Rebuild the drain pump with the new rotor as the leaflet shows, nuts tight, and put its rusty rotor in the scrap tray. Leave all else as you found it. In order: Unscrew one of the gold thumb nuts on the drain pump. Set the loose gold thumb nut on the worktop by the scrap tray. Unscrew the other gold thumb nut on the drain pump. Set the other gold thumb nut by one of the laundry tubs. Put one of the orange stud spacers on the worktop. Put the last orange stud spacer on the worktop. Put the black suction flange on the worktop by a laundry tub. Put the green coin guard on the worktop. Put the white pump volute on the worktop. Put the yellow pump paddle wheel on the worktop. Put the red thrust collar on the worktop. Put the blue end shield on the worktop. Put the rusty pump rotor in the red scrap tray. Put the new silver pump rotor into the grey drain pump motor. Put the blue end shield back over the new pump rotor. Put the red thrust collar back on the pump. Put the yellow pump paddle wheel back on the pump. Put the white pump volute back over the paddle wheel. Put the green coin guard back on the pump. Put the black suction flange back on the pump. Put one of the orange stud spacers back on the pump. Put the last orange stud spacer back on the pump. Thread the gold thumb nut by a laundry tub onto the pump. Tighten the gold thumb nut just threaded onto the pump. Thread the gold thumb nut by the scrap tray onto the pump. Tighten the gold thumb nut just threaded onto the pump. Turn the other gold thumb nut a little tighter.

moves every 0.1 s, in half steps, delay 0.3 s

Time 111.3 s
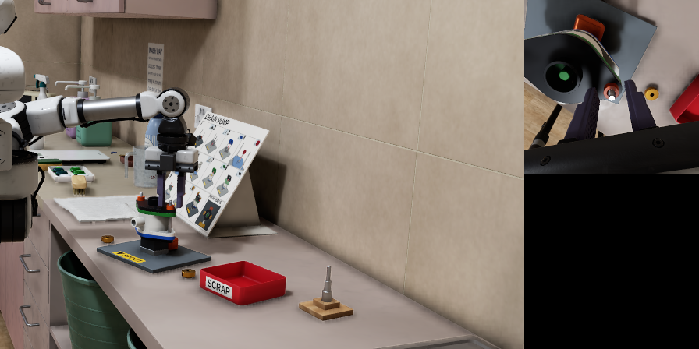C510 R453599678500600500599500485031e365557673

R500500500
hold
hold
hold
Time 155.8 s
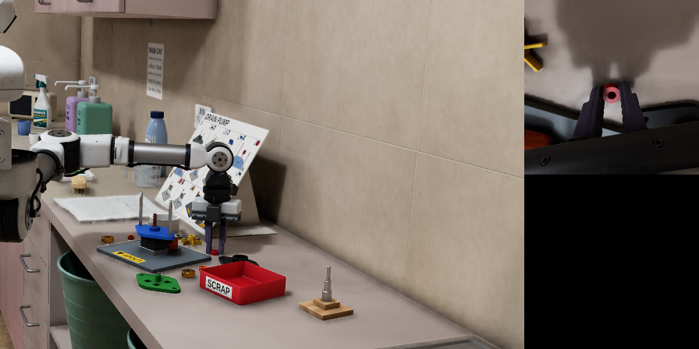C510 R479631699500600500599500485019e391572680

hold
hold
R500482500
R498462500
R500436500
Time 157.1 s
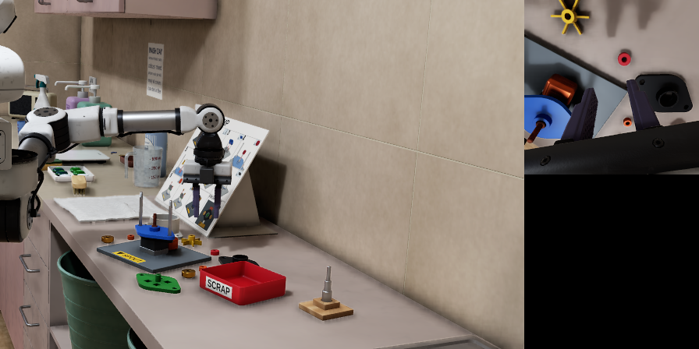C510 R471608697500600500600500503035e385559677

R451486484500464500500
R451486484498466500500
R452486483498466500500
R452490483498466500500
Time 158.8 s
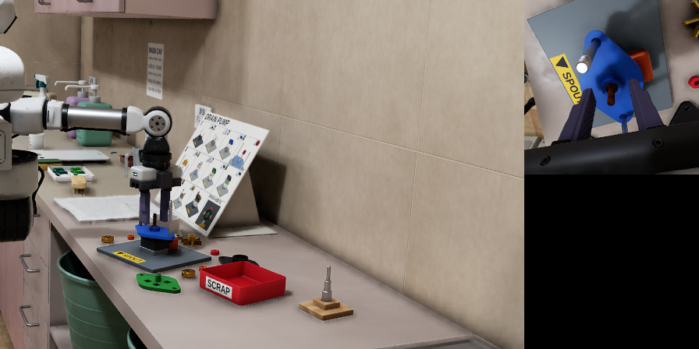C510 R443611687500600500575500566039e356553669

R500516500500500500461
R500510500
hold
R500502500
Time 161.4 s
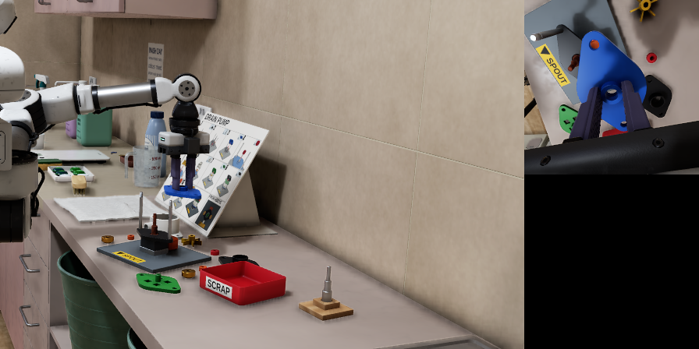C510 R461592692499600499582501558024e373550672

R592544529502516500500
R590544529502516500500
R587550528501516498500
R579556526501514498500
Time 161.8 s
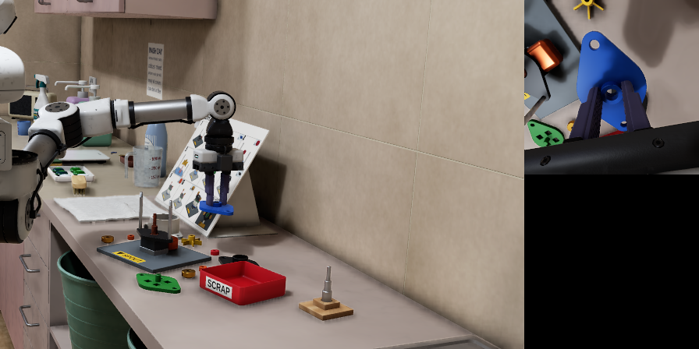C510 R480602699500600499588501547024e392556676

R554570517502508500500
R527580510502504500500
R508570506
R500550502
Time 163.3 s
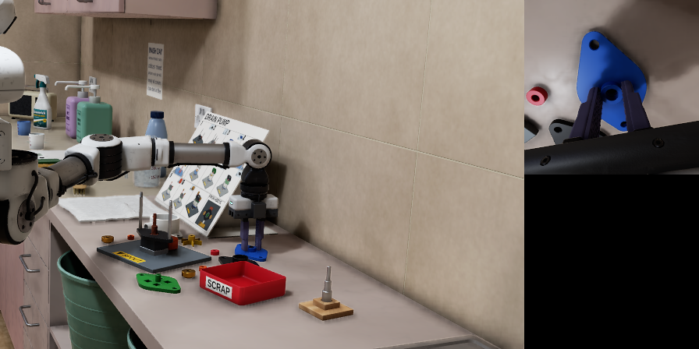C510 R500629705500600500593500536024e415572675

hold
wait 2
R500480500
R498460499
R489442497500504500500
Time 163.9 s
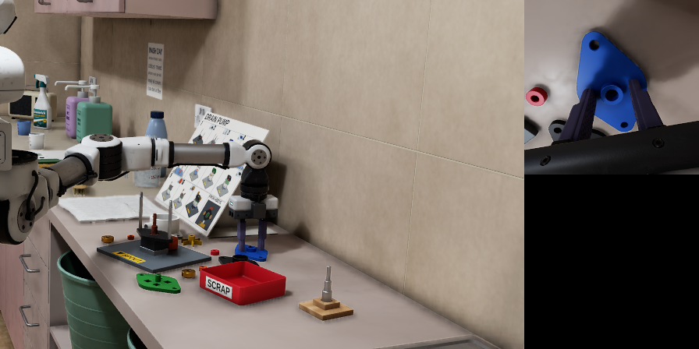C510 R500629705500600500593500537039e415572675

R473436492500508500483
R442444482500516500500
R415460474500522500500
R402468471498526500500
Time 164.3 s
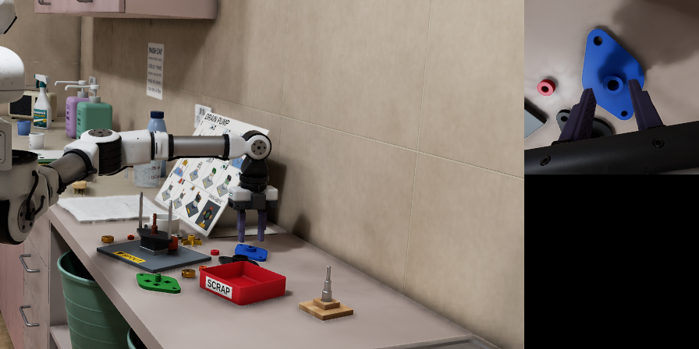C510 R499622705500600500593500536039e414568675

R397470468498528500500
R397468466499528502500
R397468466499528502500
R397468468498528500500
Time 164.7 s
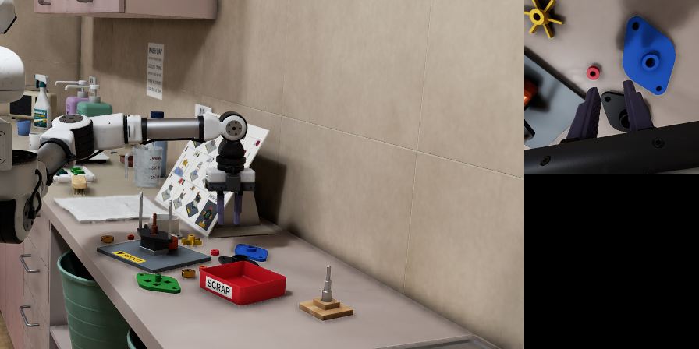C510 R483612700500600500598499521022e396562677

R398470470498526500500
R408474471498524500500
R426482475498520500500
R453500485500514502500
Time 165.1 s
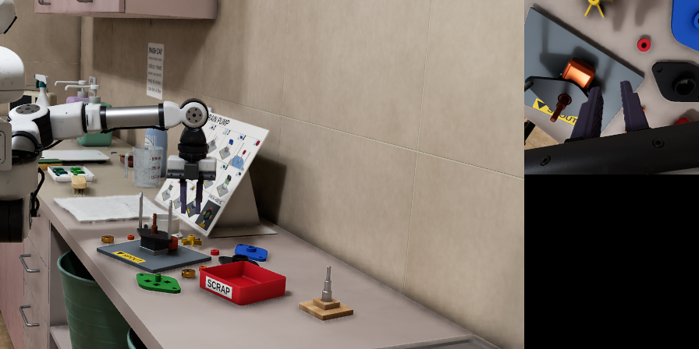C510 R461605692500600500600500500022e373558675

R476516494
R491516498498502500500
hold
hold
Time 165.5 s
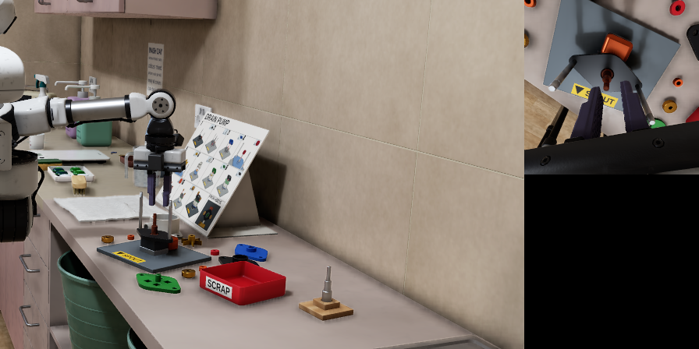C510 R445601688500600501599500486022e358557671

hold
R500512498
R498522499
R498530499
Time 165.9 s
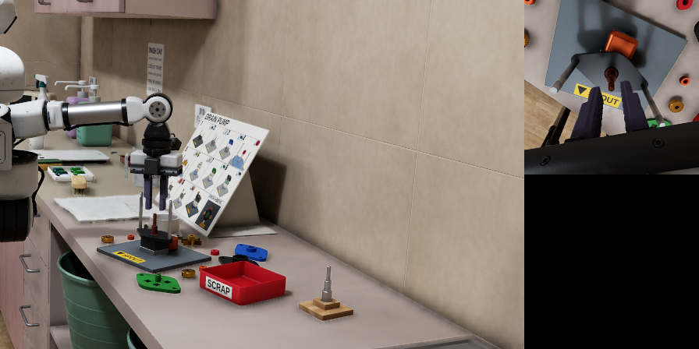C510 R444603687500600500599500485022e356558671

R500530500
R500528500
R500520500500500500478
R500512500
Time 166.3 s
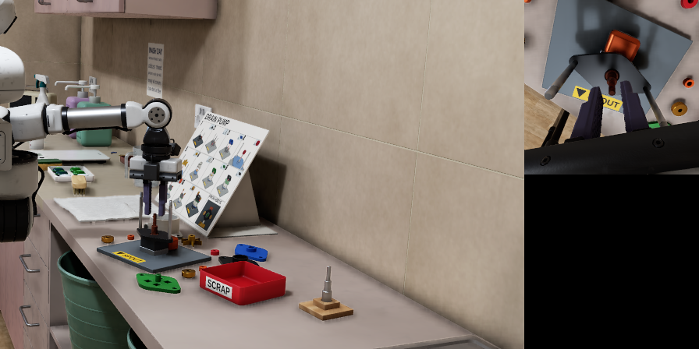C510 R443607687500600500599500485022e356560671

R500506500
hold
hold
hold
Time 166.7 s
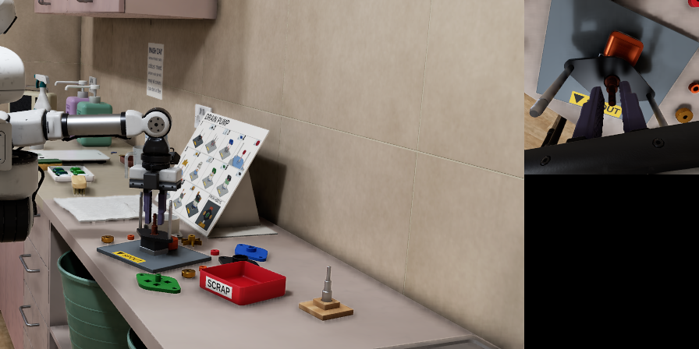C510 R443612687500600500599500485012e355562671

hold
R500496500
R500490500
R500480500
R500470500
R500460500
R500446500
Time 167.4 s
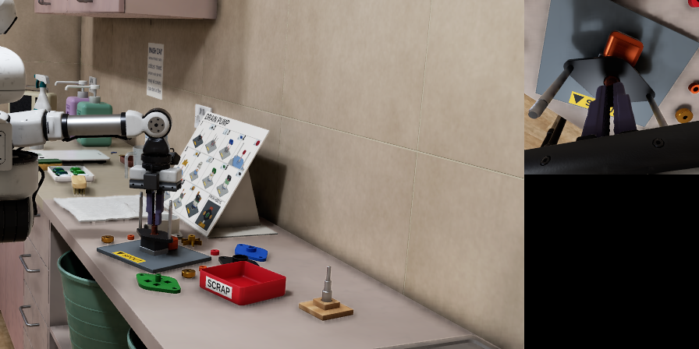C510 R444612687500600499599500485006e355562671

R500428500
R500412498
R501404496
R510406491
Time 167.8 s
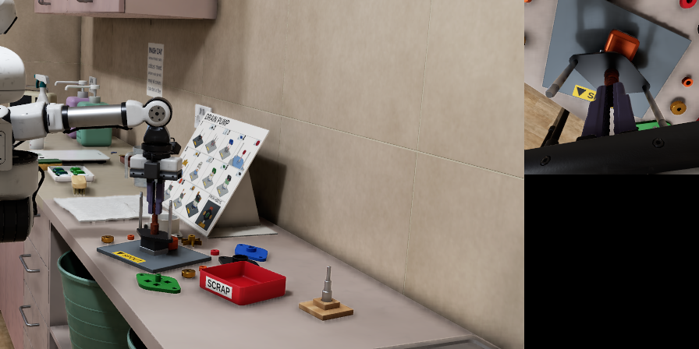C510 R444604687500600499599500485006e356558671

R528418472e540472502
R548436451e553478507
R563462437e563486511
R571484429e566490510
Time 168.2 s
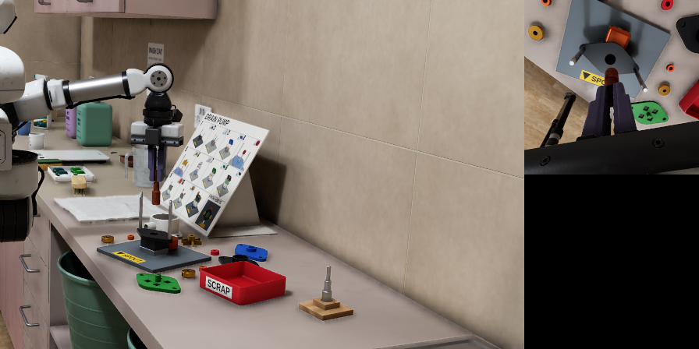C510 R444584686500600500599500485006e359549668

R574498426
R576500425
R576500423
R576500425
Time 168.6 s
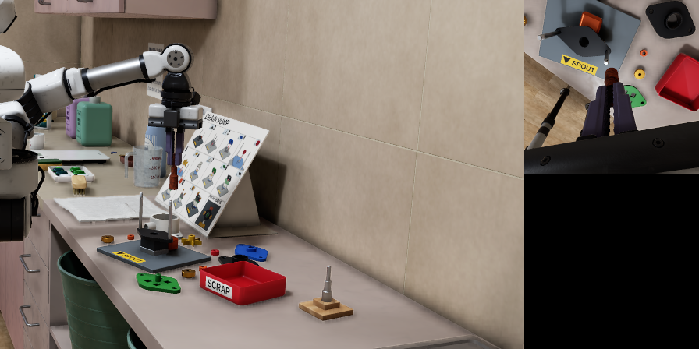C510 R457574674500600500599500485006e372545670

R574504426e582502500
R572508426e589518502
R571522429e584516498
R568538433
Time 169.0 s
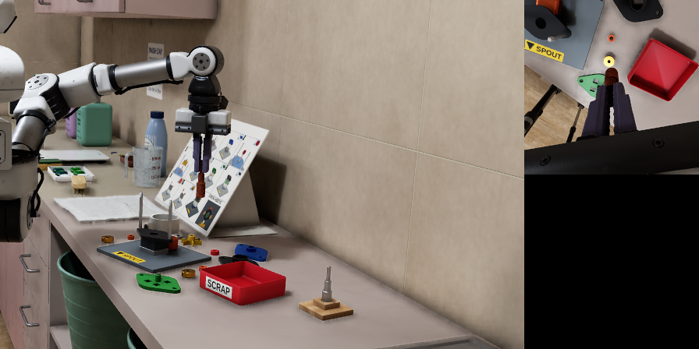C510 R473574657500600500599500485006e388540669

R558558442
R546576453
R530584472
R516582483
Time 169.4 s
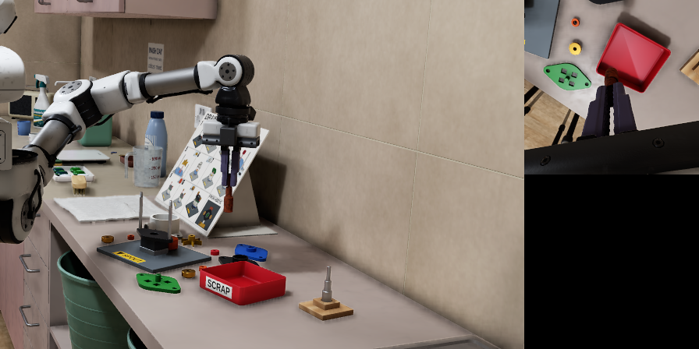C510 R489579642500600500599500485006e406543668

R506562492
R501540498
R500518500
hold
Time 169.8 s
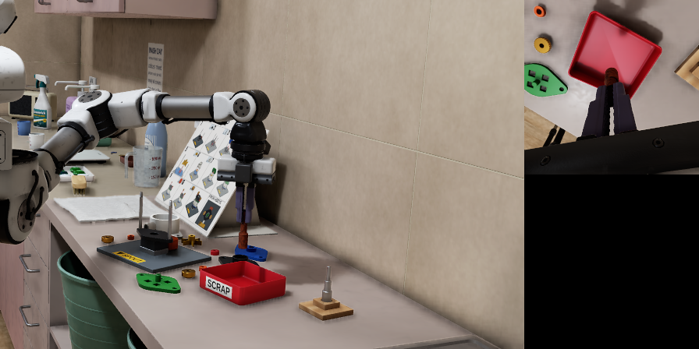C510 R496597634500600500599500485006e414549669

hold
R498514500
R498530500
R500546502
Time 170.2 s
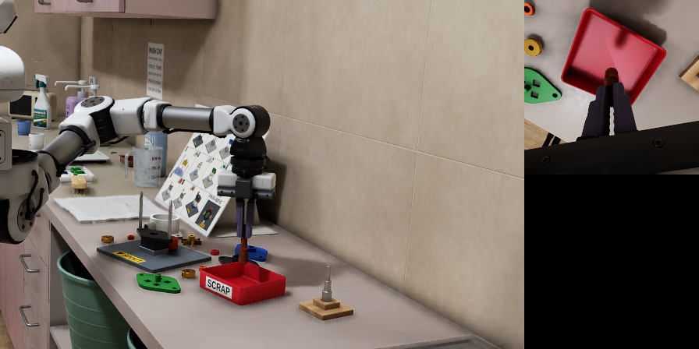C510 R497602634500600500599500485006e414551669

R500554502
R500548500
R500534500
R500524500
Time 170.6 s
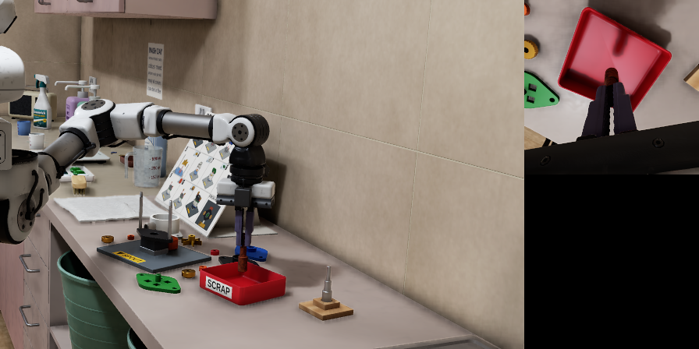C510 R496608634500600500599500485006e414553670

R500516500e503514503
R500508500
hold
hold
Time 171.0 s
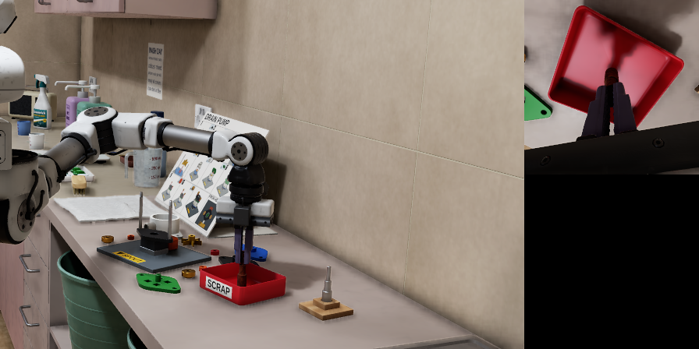C510 R497617634500600500599500485006e415557672

R500504500500500500515
R500502500
hold
hold
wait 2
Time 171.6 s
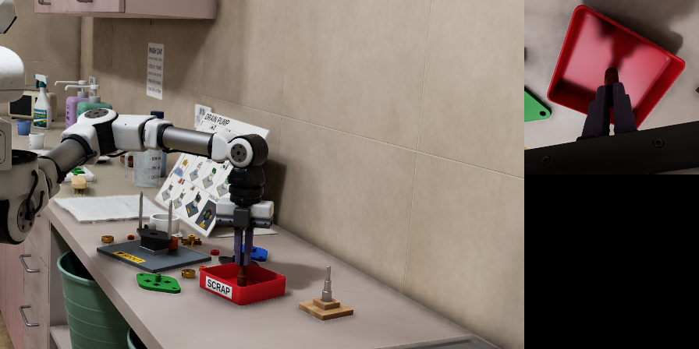C510 R497617634500600500599500485006e415558672

hold
hold
hold
hold
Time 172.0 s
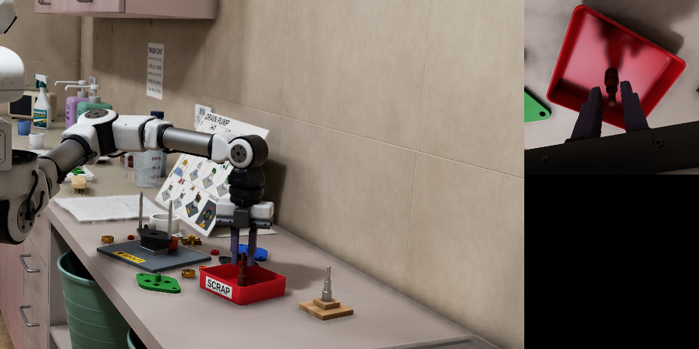C510 R497617634500600500599500485021e415558672

R500484500
R500468500
R502456500
R505456497
R523468486
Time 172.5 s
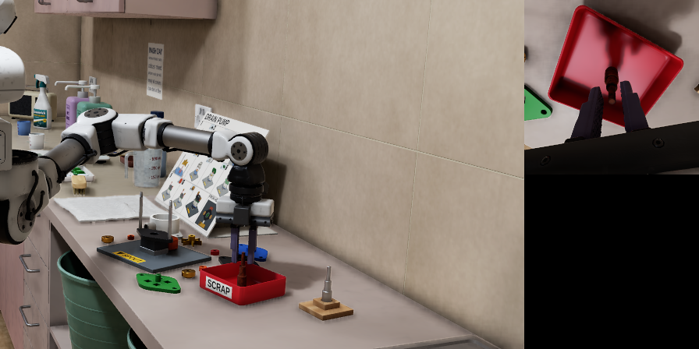C510 R497615634500600500599500485021e415557672

R544484477
R564492466
R578490458
R585488454500500500500
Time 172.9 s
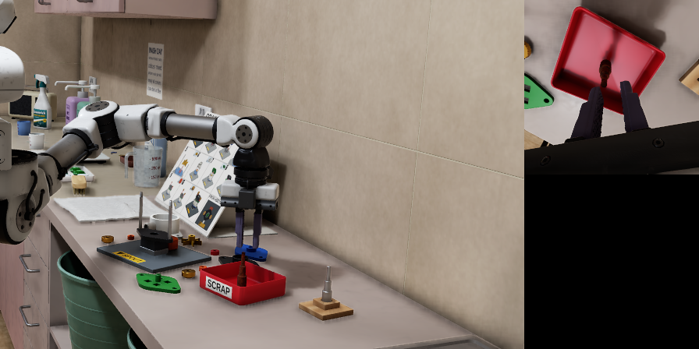C510 R500607632500600500599500485021e417553670

R587490453
R588490455
R586490456
R575494461
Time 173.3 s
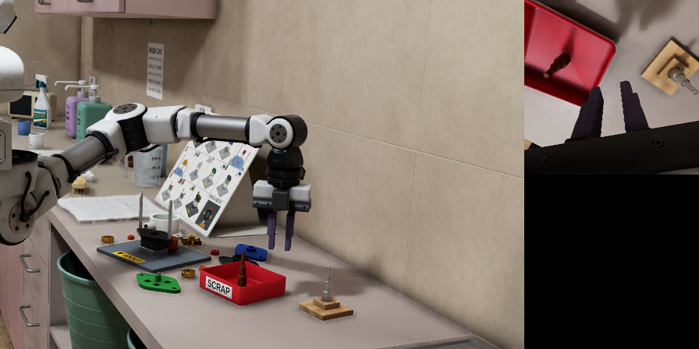C510 R517605623499600500599501485021e433553661

R560502468
R538512480
R518520491
R506514499
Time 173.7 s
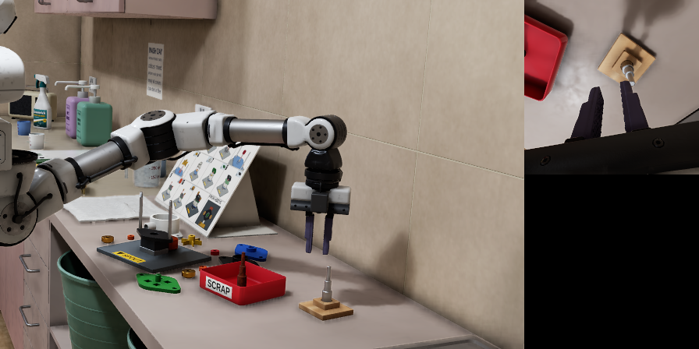C510 R534603614499600500599501485021e450554648

hold
hold
R500512500
R502522500
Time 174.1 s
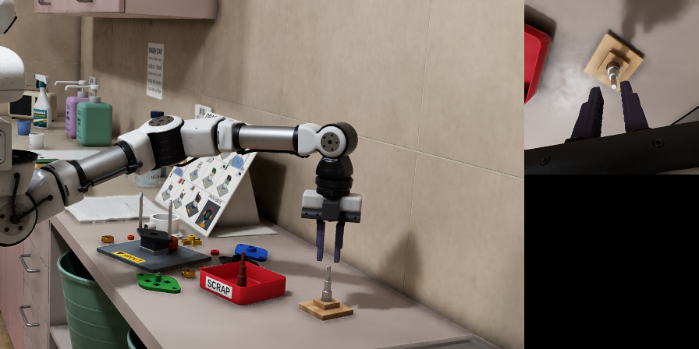C510 R538606612500600500599500485021e454556644

R502530501
R502530501
R502528500
R500522500500500500479
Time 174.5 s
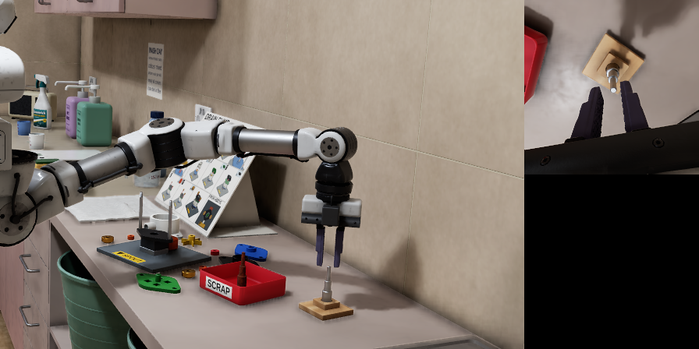C510 R538609612500600500599500485021e454557644

R500512500
R500504500
hold
hold
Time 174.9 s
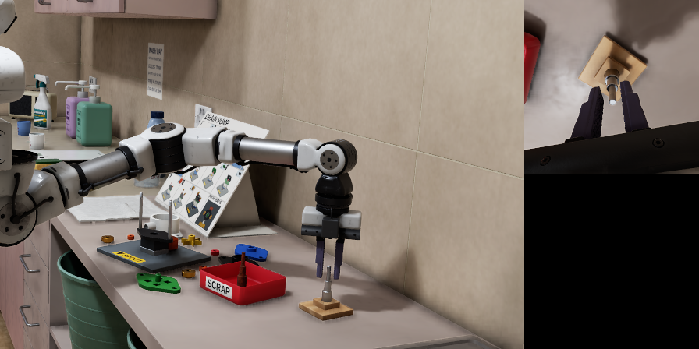C510 R538615612500600500599500485021e455560645

hold
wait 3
R500486500
R500466500
R498438500
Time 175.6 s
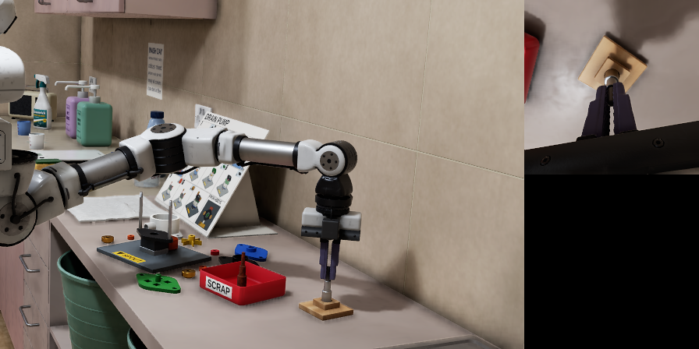C510 R538615612500600500599500485006e455560645

R493418506
R474422521
R450438539
R429458555e432480558
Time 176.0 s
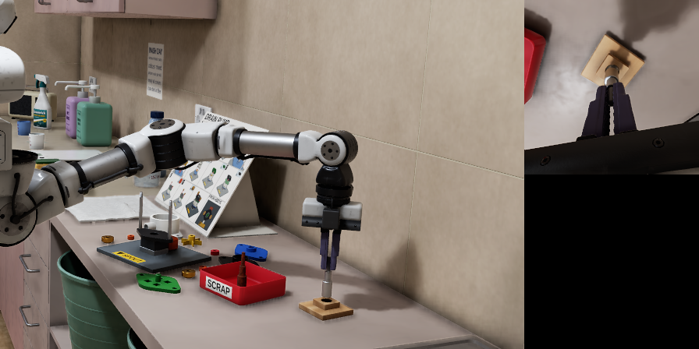C510 R538608613500600500599500485006e455557644

R419470564
R416476568
R414476567
R414476567
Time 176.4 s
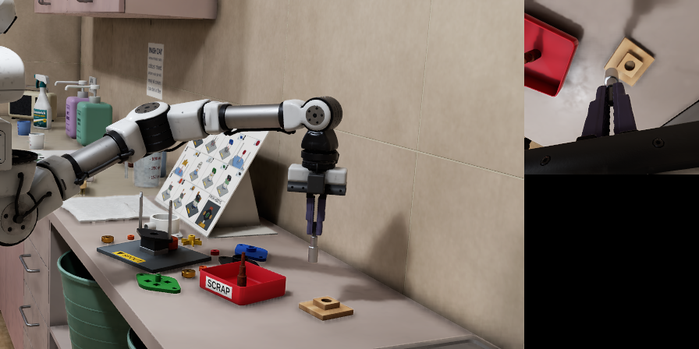C510 R529594620500600500599500485006e445550650

R414476569
R414478569
R414476569
R414476567
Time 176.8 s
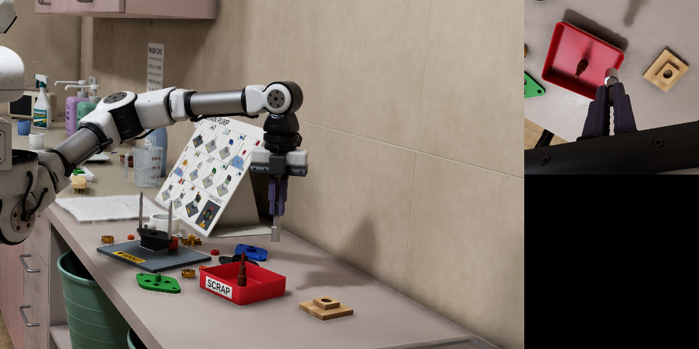C510 R510588635500600500599500485006e426547662

R414476567
R414476569e414508518
R416476568
R416476567
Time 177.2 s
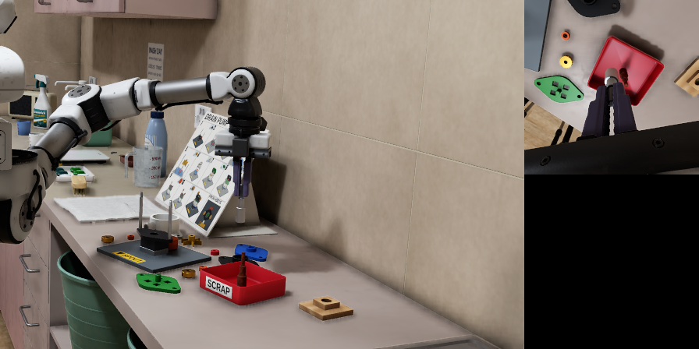C510 R491583649500600500599500485006e406545669

R416476567
R414476567
R414478569
R416486568
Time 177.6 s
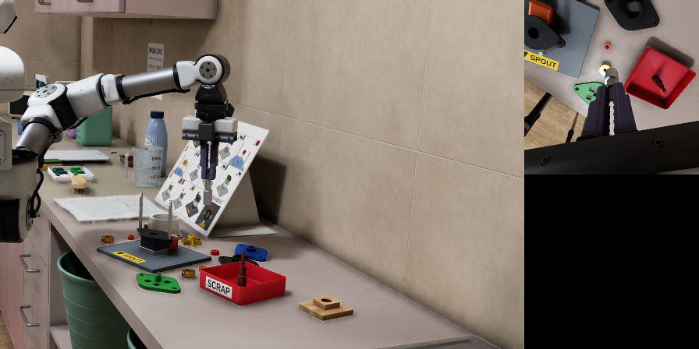C510 R473578664500600500599500485006e387546672

R419500564
R436536551e438518493
R457570535e447518493
R478588518
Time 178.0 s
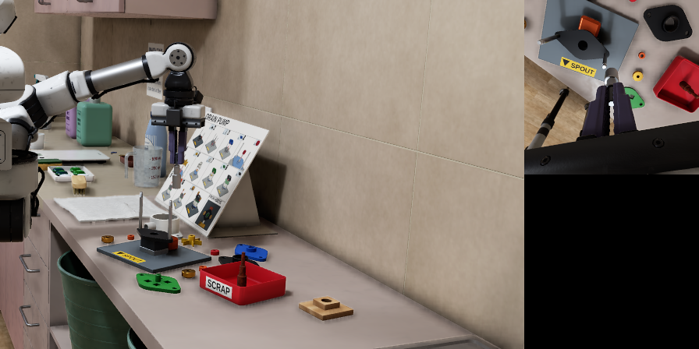C510 R454574679500600499599500485006e371548671

R493590506
R500570500
R500544500
R500520500
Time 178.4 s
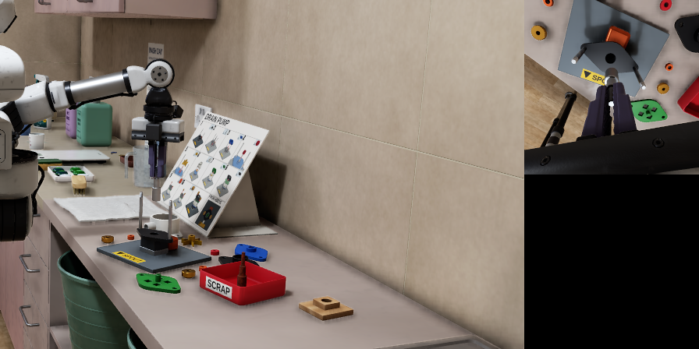C510 R444586687500600500599500485006e359553670

hold
hold
hold
hold
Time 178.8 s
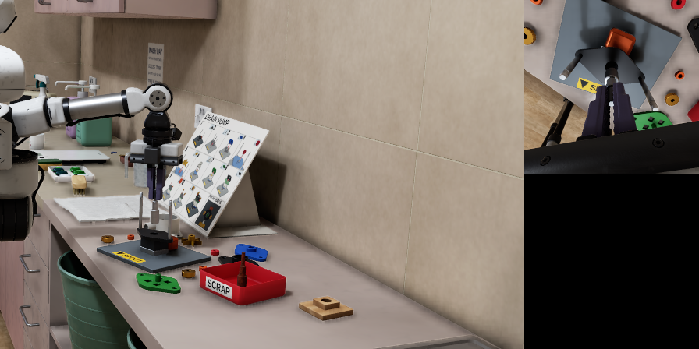C510 R444597687500600500599500485006e357559671

R500508500
R500516500
R500522500
R500522500
R500520500
R500520500
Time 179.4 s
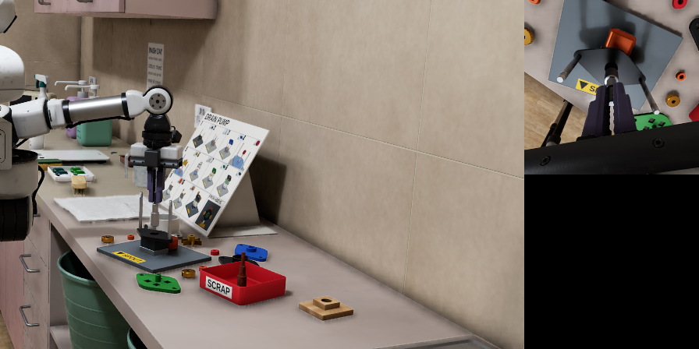C510 R444599687500600500599500485006e357559672

R500528500
R500536500
R500534500
R500528500
